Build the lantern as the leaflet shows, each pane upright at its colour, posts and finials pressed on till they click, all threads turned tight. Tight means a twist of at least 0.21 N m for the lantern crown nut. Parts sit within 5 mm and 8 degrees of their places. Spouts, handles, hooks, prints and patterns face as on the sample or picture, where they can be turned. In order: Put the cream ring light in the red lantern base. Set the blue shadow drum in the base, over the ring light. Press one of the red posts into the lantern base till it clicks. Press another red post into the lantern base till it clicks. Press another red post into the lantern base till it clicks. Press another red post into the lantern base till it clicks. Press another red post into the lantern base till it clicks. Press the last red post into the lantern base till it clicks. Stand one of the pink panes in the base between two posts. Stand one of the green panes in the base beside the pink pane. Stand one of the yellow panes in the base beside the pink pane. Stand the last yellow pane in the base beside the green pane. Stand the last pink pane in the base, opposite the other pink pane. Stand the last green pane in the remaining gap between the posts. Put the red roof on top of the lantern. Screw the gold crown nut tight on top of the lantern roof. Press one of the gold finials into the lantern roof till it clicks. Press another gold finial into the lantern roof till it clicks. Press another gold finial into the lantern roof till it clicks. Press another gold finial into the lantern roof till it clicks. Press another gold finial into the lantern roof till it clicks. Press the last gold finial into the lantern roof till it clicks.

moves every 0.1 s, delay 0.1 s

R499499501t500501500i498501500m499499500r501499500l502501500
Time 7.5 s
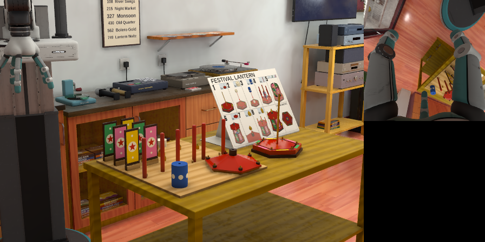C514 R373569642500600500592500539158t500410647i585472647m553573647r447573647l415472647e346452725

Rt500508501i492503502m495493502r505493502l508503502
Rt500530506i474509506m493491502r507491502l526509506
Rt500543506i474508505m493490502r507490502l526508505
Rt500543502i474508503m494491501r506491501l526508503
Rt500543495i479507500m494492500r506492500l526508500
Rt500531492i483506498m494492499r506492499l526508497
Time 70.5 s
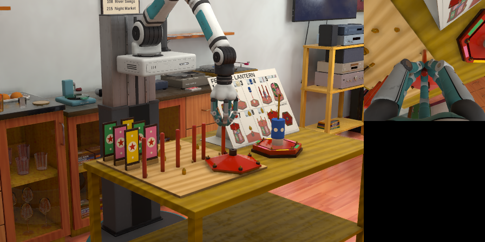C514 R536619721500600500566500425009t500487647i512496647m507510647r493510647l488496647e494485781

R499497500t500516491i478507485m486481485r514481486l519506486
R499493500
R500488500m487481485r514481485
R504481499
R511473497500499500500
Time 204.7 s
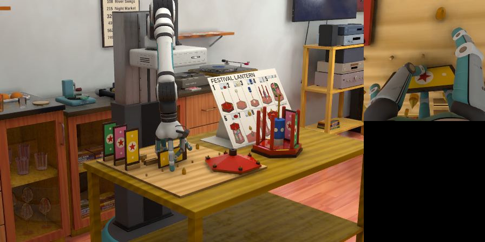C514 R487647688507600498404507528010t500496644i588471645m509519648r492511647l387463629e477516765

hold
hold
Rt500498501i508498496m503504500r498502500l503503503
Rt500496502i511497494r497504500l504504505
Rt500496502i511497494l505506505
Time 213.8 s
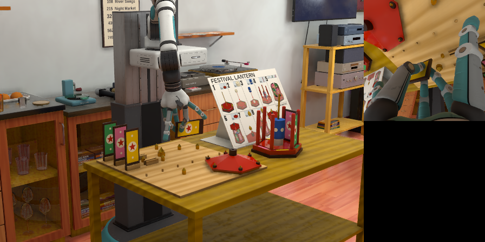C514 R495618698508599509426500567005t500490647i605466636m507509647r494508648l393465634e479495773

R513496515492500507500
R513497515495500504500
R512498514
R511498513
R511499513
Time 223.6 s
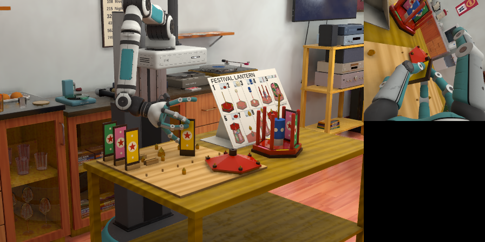C514 R500619715594527477478495403009t500488646i589471645m507510646r492510647l411471645e451508769

Ri511497494r499502500l490497494
Ri513496492l484495491
Ri513496492m501500501r500500499
Ri511496492l489497492
Ri509497494l491497492
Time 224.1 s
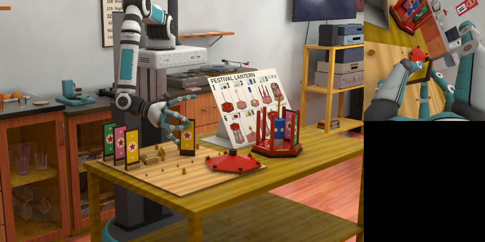C514 R500619715594527477478495403013t500485647i602467637m508512647r491512647l396466637e451508769

Ri507498494l492497494
Ri505498496l495498496
Rl497499498
R500499501500500502500i504499496
R500498501501500505500i502500498
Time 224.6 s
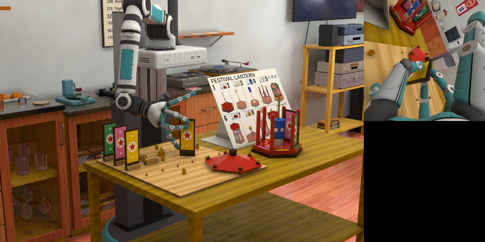C514 R500619715594527477478495403013t500485647i611464631m509512647r491512647l387463629e451508769

R500497502502500509500
R500497502503500512500i503499497
R501497501503500515500r501500500
R502496501504500516500
R502496501504500516500i502499498
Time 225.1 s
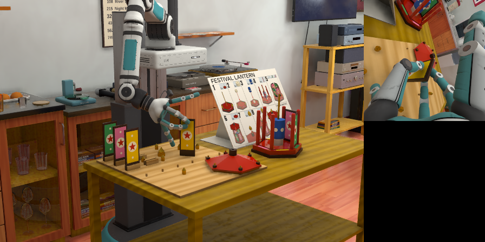C514 R500619715586547479479495402013t500485647i612464630m509512647r491512647l387463629e455496773

R501497501504500517500
R501497501504500517500
R502497501504500516500
R502497501504500516500
R501497500504500517500
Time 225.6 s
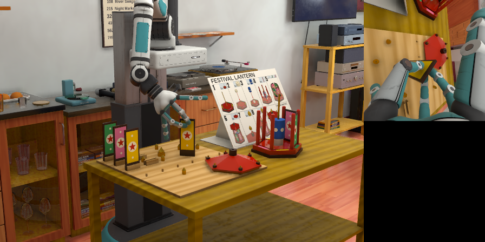C514 R500618715567573484480497402013t500485647i613463629m509512647r492512647l387463629e464485779

R502497500505500517500
R502497501504501517500
R502497501504501516500
R502498501504500516500
R502498500504500517500
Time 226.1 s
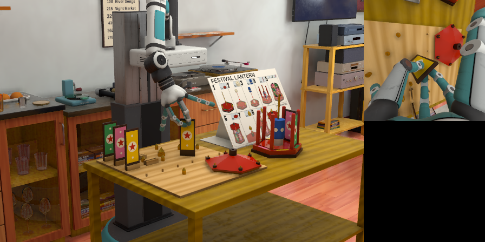C514 R501618715541591490480498402013t500485647i613463629m509512647r492512647l387463629e473479783

R502498500504500517500
R502499500504500516500
R502499501504501515500
R501499501503501512500
R500499500502500510500
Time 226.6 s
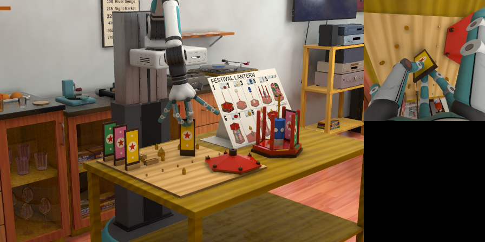C514 R501618715512599497480499402013t500485647i613463629m509512647r492512647l387463629e482480783

R500499501502500508500
R500499501501500505500
R500499501501500503500
R500499501501500502500
hold
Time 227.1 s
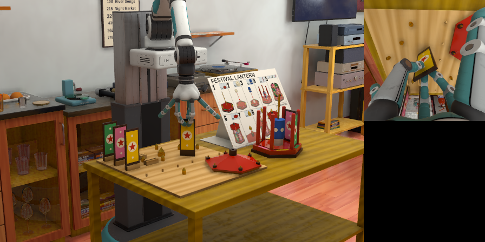C514 R501618715501600500480500402013t500485647i613463629m509512647r492512647l387463629e485481783

hold
Rt500502500m498498500r501498500
Rt500505500m496496500r503496500
Rt500505500m496495500r503496500
Rt500505500m496495499r503495500
Rt500500499m496494501r504494501
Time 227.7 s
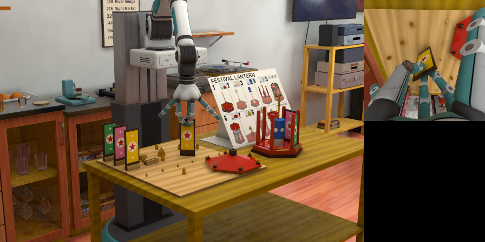C514 R501618715501600500480500402006t500489647i613463629m507509648r493509647l387463629e485481783

Rt500503498m497496497r503497498
Rt500510494i498501502m494492493r506493493l502501502
Rt500516491i494502505m491489489r509490490l505502505
Rt500516490i492503507m490488489r509489490l507502506
Rt500514491m490487490l507502506
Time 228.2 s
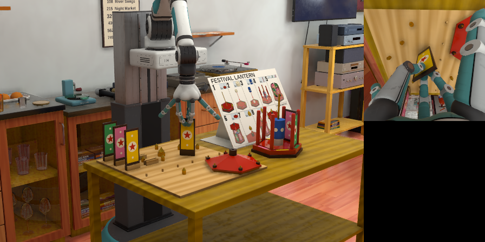C514 R501618715501600500480500402003t500491646i609465633m506507647r494508647l390464632e485481783

Ri494502505l506502505
Ri494502505r509488491l506502505
Ri494502504
hold
hold
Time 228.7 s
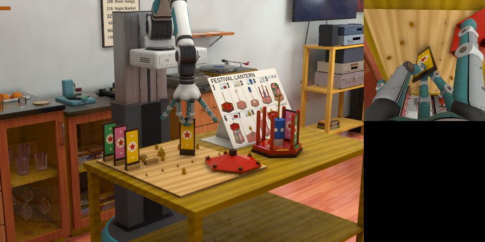C514 R501618715501600500480500402003t500491646i599468640m506507647r494508647l399467639e485481783

Ri496501503l502501501
Ri494502503
Ri496501502
R499497501i500500499l504501502
R499493501i498501501l505501503
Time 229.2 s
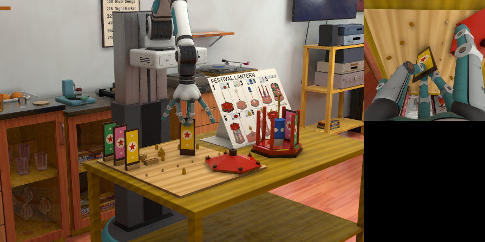C514 R501618715501600500480500402003t500491646i594469643m506507647r494508647l402468641e485481783

R500489501i496501502
R500481501l504501502
R501472502
R508463506500499501500i498501501r509489491
R517458511500498501500l502501501
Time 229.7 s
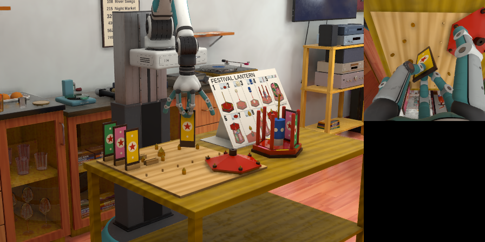C514 R503605715500600500481500402003t500491646i591471645m506507647r494508647l408470644e485474789

R526459517500497500500
R532463522500497500500
R535468525501497500500
R537471527501496499500i499500500l502501501
R538475529500496499500
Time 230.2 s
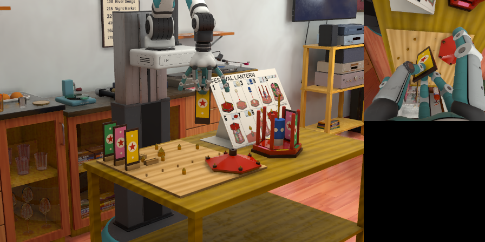C514 R520586727500600500487500401003t500491646i589471645m506507647r494508647l409470645e489463804

R538477530500496500500
R538480531501496500500
R539482531501496499500
R540485531500496499500
R541487531500496500500
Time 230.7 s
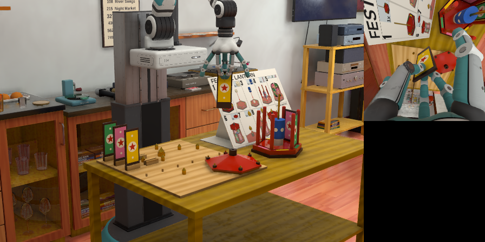C514 R543576744500600499495499400003t500491646i589471645m506507647r494508647l410471645e494458816

R543491530501496500500
R544494528501496499500
R545499525500496499500
R546504522500495499500
R546513518500495499500
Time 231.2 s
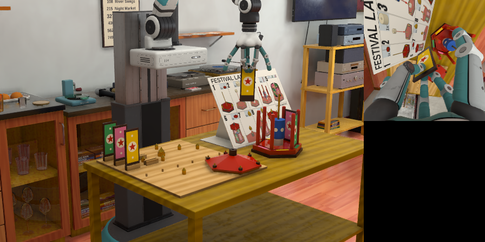C514 R568574759500600499503499400003t500491646i589471645m506507647r494508647l411471645e503460819

R543522513500496500500
R537532507
R530539503500498499500
R520542500
R511541499
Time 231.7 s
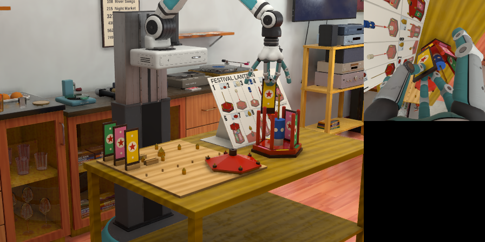C514 R588593763499600500508500400003t500491646i589471645m506507647r494508647l411471645e520473814

R505534499
R501527500
R499519500
R498513500
R498508500
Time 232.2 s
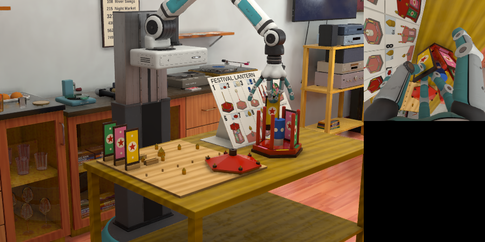C514 R590607763500600499508499400003t500491646i589471645m506507647r494508647l411471645e525480810

R499505500t500514491m490488490r510490491
hold
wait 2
R498499500
hold
R497499499
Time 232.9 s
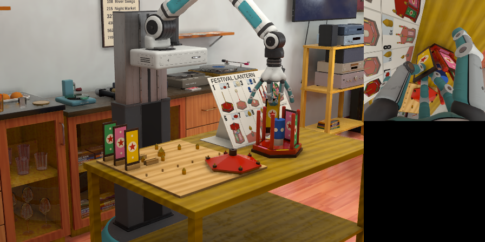C514 R590609763500600499508499400003t500492646i589471645m506508647r494508647l411471645e526481810

R497499498
hold
R498499500
hold
Rt500515491i501500500m489487490r510489491
R499499499500501499500t500525481i503499499m483479481r516480483l497499498
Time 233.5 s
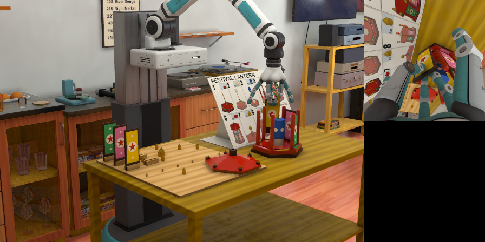C514 R589609762500600499508499400003t500492646i589471645m506508647r494508647l411471645e525481809

R499499497500502499500t500535468m477471469r522472471l498499499
R499499493500502499500i501500500l499500499
R500500490499502499500i499500500m478470468l501500500
R500502488
R499503488l501500501
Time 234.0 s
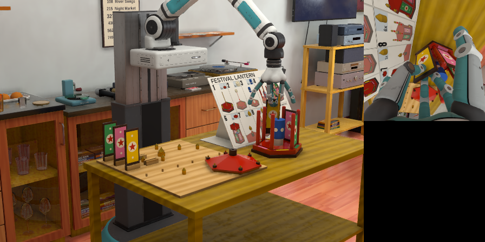C514 R590609758502600499504498400001t500493645i590471645m505508647r495508647l410471644e526483807

R499503490
R499503493t500533469i499500500r521472470
R499503495
R499502497
hold
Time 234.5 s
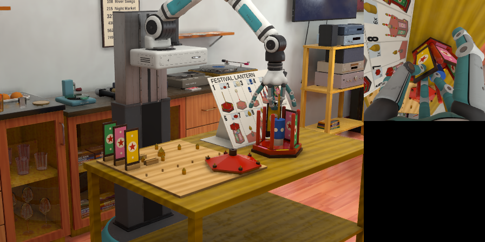C514 R590612754502600499504498400001t500493645i589471645m505508647r495508647l410471645e526485805

hold
R499499501498500499500
R499499502497499499500
R499499502496499499500
R499499502496499499500
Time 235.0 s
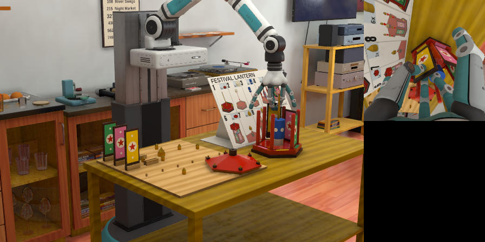C514 R590612754503600495505494400001t500493645i589471645m505508647r495508647l410471645e526484806

R498499501
R498499499499500500500
hold
hold
hold
R498501499
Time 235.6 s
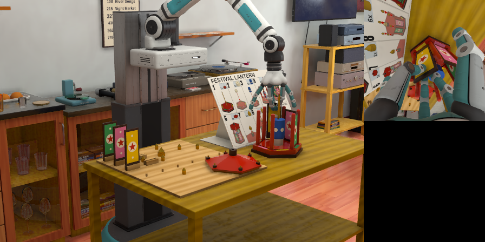C514 R590612754503600492506492400001t500493645i589471645m505508647r495508647l410471645e526483807

R497502498
R497503498
R498504499
R499506500
R499507501
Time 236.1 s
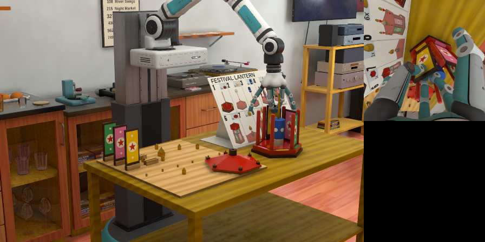C514 R590615754503600492506492400001t500493645i589471645m505508647r495508647l410471645e527485806

R499507501
R498506500t500532470m477470467r522472470
R498503500
hold
R499499500
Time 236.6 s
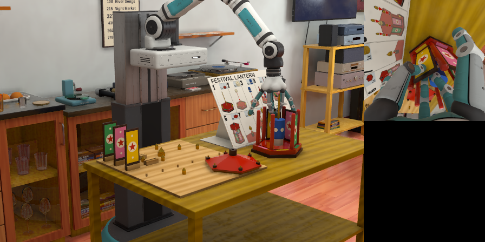C514 R590618754503600492506492400001t500493645i589471645m505508647r495508647l410471645e528487805

hold
hold
hold
hold
Rt500526479m482476477r517477479
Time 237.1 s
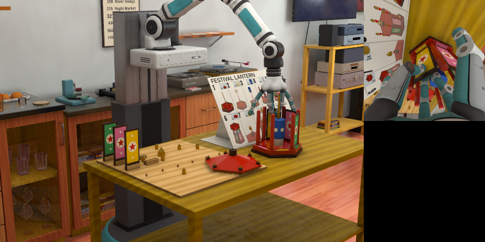C514 R590618754503600492506492400001t500493645i589471645m505508647r495508647l410471645e528487805

R498500500t500509494m493491494r507492494
Rt500499500m500501500r500501500
R498501500
Rt500500499m500500499r500500499
R499500500t500500499m500500499r500500499
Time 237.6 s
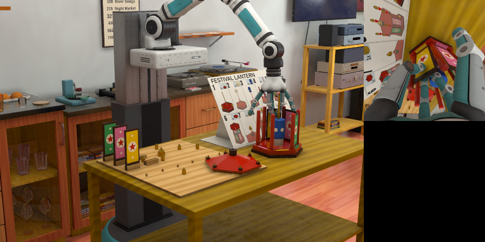C514 R590618754503600492506492400006t500491645i589471645m507510648r493510647l410471645e528487805

R499498500t500498499i502500499m501502499r499502499l498500499
R498496500t500492500i509497496m504505499r497504499l491497495
R498490500t500486501i515495491m505507499r495507500l487496492
R498483500t500486502i513496492m506509500r493509500l487496492
R498472500i513496491m505507500l488496491
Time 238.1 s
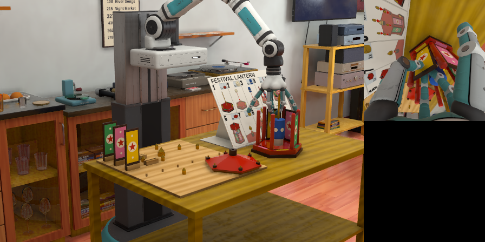C514 R590614754503600492506492400025t500478646i601467638m512516646r489516646l399467639e527485806

R495462498t500497501l489496491
R484459493500498500500i508498494
R473461487501495501500i504499496l495498496
R464467481501494501500
R459474477501493501500l499500499
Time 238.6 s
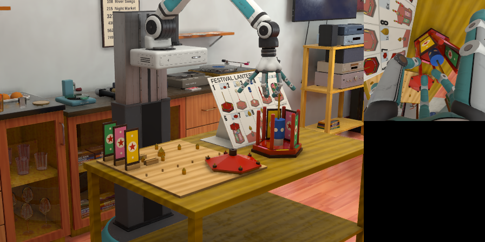C514 R579594748503600493512493401034t500475647i610464632m515520646r485520646l388463629e516473809

R456479476501493501500
R455483475500493501500i502499498
R454486476500493501500i502499498
R453488475501493501500
R453490475501493502500
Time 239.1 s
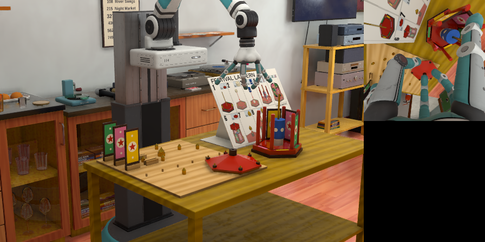C514 R555586735503600495525494403034t500475647i608465634m515520646r485520646l388464629e502467806

R453492474500493501500
R453494475500493501500
R452495475501493501500
R453496474501493501500
R453498474500494501500
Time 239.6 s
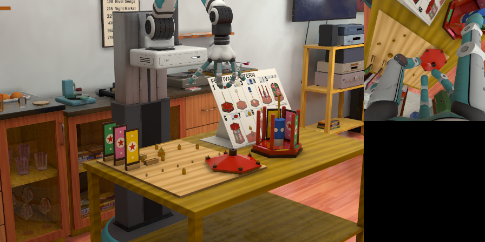C514 R529582720502600497539496408034t500475647i608465634m515520646r485520646l388464629e492466801

R453500475500494501500
R453500475500493501500
R453501475500493501500
R453502475500494501500
R453504475501494501500
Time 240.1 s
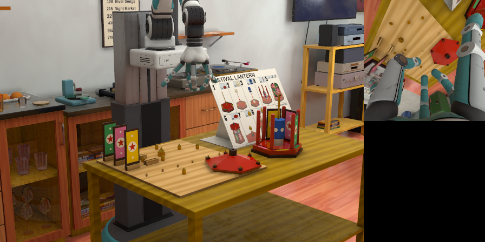C514 R503583706502600498550497413034t500475647i608465634m515520646r485520646l388464629e483470793

R453505476501494501500
R453507476500494501500
R454508476500493501500
R455510476500494501500
R455512476500494501500
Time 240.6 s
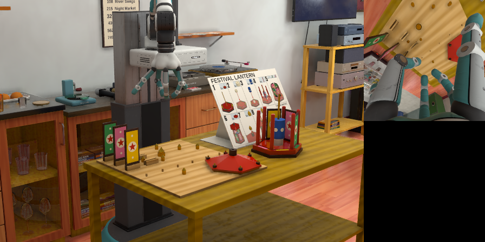C514 R478588691501600500560499420034t500475647i608465634m515520646r485520646l388464629e473479783

R456516477500494501500
R458519478500495500500
R463522481500497500500
R469524484499498501500
R478523489
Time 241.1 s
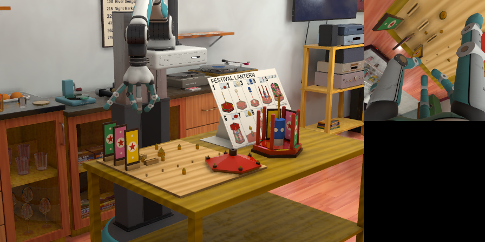C514 R456600679500600501567500426034t500475647i608465634m515520646r485520646l388464629e463495772

R486520494
R493516497
R497512499
R499508501
R499503501
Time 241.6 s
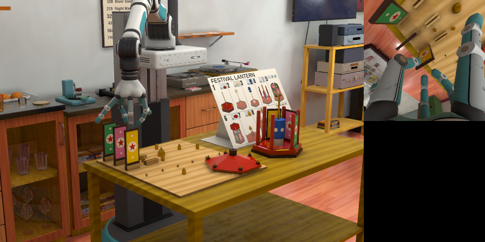C514 R452609677500600500567500426034t500475647i608465634m515520646r485520646l388464629e461502769

hold
R500499502
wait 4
R501499502
R502498503
hold
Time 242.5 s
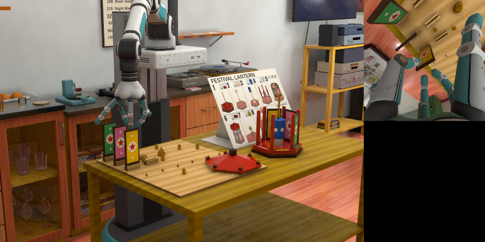C514 R452609677500600500567500426034t500475647i608465634m515520646r485520646l388464629e461502769

hold
hold
R500506501t500502500i505499495m499499500r501499500
R500513501t500505500m497496500r502496500
R500517501t500505500
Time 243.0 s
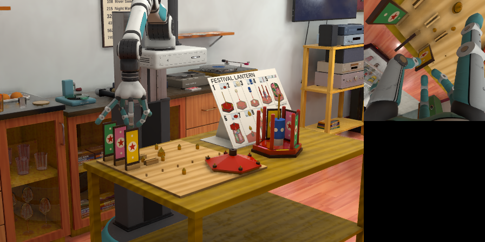C514 R452611677500600500567500426033t500476647i608465633m514520646r486520646l388464629e461504769

R500516501t500505500i504498496m497496500r503496500
R500512502t500505500m497496500r503496500
R500507502t500505500m497496500r503496500
R500502501t500505500m497496500r503496500
Rt500505500m497496500r503496500
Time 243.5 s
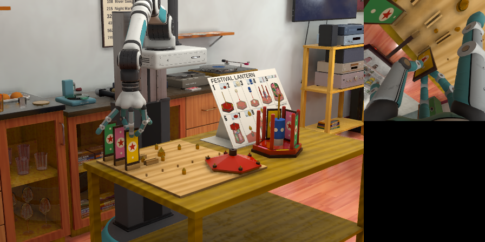C514 R452618677500600500567500426018t500484647i610464632m510514647r489514647l388464629e461507767

Rt500505500m497496500r503496500
Rt500505500m497495500r503496500
Rt500506500m497495500r503496500
Rt500506500m496495500r504495500
Rt500502499m498498499r501498499
